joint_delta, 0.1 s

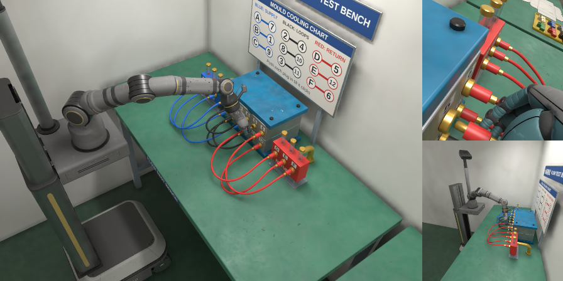R joints 42 61 38 58 115 -59 -69, 606 -294 131, 33 14 -93, -16 -97 -20, 12, tips 14 28 104, 20 53 105, 5 52 104. Torso joints 593. Base. Camera -103 -1126 1190, 38 58 -72, 83 -55 0

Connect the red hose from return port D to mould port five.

R485518499465501488494488t502511496i498492497m500496499
